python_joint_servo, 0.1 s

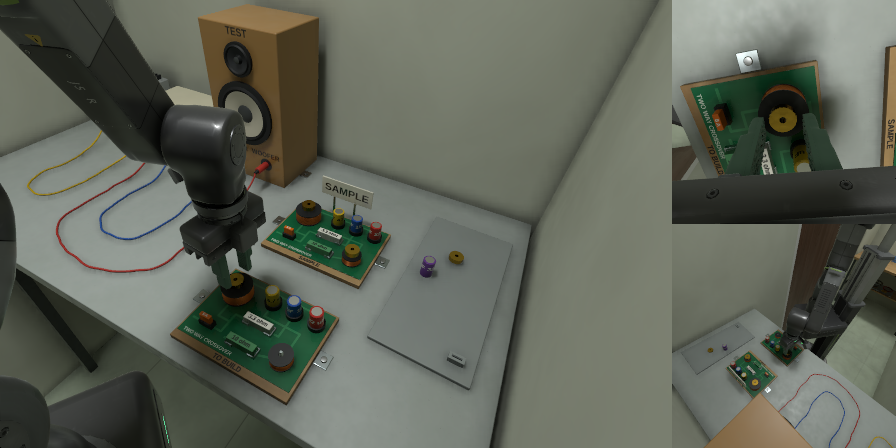R joints -52 36 117 0 28 115, 315 225 869, 0 0 -100, 89 46 0, 33. Torso joints 477. Base. Camera 243 -175 1310, 40 64 -66, 87 -50 5
arm.servo_j([-0.913, 0.625, 2.036, 0.004, 0.481, 2.007])
arm.gripper.move(0.033)
torso.move(0.477)
base.move(0.000, 0.000, 0.000)

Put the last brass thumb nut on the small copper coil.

arm.servo_j([-0.859, 0.558, 1.988, 0.003, 0.596, 1.885])
